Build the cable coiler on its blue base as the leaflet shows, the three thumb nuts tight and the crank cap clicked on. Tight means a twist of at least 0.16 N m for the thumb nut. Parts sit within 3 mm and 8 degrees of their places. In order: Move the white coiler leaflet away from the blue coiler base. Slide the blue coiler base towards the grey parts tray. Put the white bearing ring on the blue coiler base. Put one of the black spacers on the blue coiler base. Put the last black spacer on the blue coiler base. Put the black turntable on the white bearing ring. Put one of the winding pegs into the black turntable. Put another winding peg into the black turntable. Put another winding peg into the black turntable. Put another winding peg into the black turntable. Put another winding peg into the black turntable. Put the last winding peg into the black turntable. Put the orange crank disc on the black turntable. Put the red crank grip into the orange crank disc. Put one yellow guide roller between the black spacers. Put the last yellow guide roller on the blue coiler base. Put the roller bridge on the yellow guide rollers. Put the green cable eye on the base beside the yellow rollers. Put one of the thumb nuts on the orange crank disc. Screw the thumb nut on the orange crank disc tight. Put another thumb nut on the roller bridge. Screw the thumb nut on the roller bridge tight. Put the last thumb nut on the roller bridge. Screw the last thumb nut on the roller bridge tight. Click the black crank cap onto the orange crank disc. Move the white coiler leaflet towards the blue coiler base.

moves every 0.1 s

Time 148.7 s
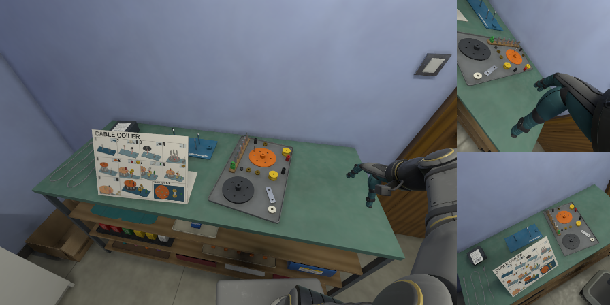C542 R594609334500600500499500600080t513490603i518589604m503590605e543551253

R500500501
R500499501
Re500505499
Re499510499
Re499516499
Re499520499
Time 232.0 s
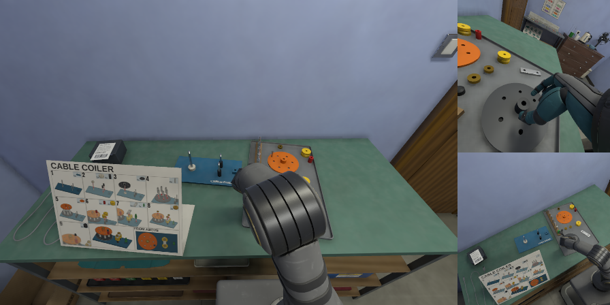C542 R543649349508594533597500477025t513513604i513565605m506536562e518552281

R505519505
R503514503
R502508501
hold
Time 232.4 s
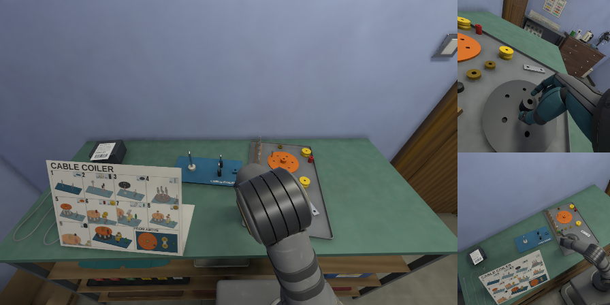C542 R544654350508594533597500477025t513513604i513565605m506536562e517554285

hold
hold
hold
R500500500t500505500i500495500
hold
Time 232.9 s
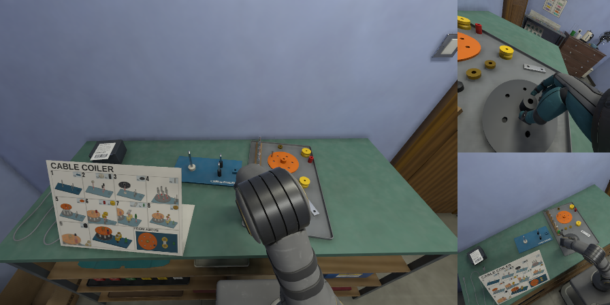C542 R544655350508594533597500477022t513514604i513563605m506536562e516555285

hold
Rt499504500i499495500
Ri499495500
Rt500503500i500495500
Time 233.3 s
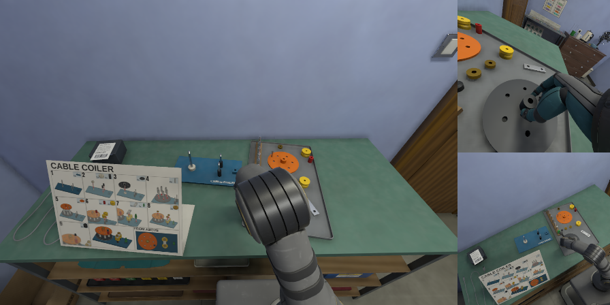C542 R544655350508594533597500477016t512518604i513558605m506536562e516555285

Rt500504500
Rt500501500i500499500
Rt500503500i500495499
Rt501507499i501490498m500500498
Rt501510498i502487497m500500497
hold
R501497500t501509498i501491498m500500497
R501492500t500506499i500494499m500500497
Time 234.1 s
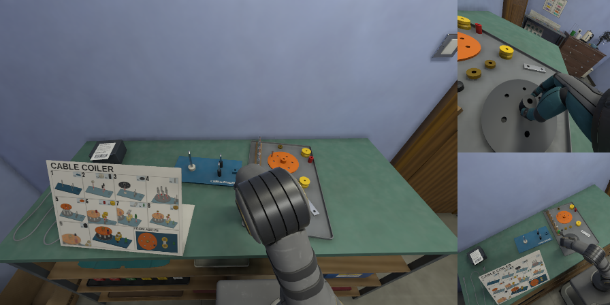C542 R544655350508594533597500477013t513520605i513555606m506536559e516554285

R500487501500497500500
R499484502500492500500m500500498
R495482504500486500500m500501499
R489479506500481500500t501506499i501493498
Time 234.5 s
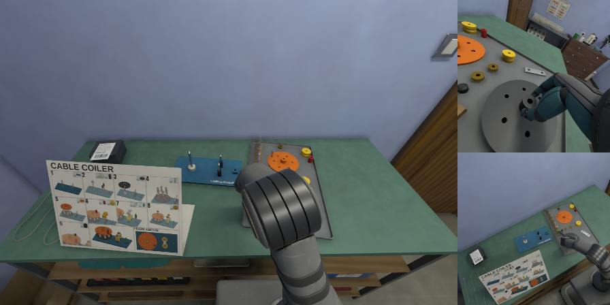C542 R544651351506594534598500481014t512520605i512556606m506536556e519552282

R481477509500478500500t501507499i501492498m500501499
R474474512500476500500t501509498i501491497
R467472515500476500500t501510498i501490497m500500498
R460470518500475500500t502511497i502489497m500500498
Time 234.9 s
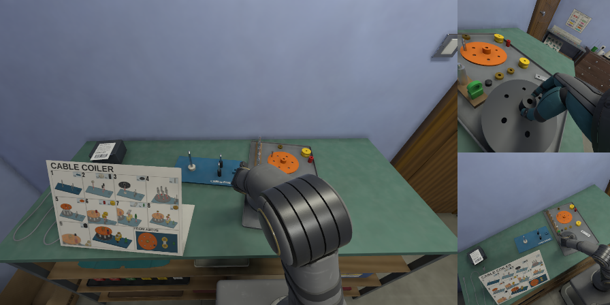C542 R536643354497594534600500508014t512520605i512555605m506538555e524548276

R453469520500475500500t502512497i502489497m500500498
R449468522500475500500
R445468524500475500500
R443468526500475501500
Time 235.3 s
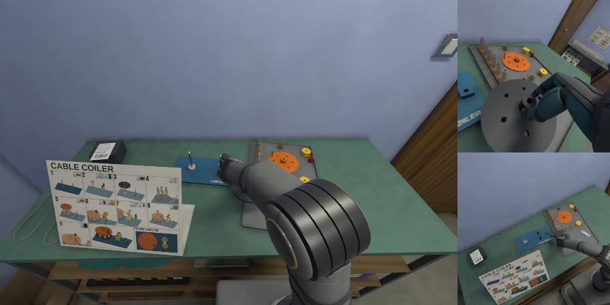C542 R520634360489594531594500534014t513520604i513555605m506538553e525547273

R441468527501476501500
R440469528501476501500
R439471530501476500500
R439473532500476500500
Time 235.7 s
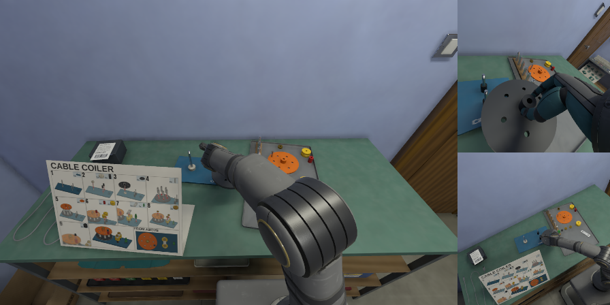C542 R504625368481594528584500554013t513520604i513555605m506538553e522548275

R439476534500476500500
R440479536500475501500
R442482538500475501500
R445486540501475501500
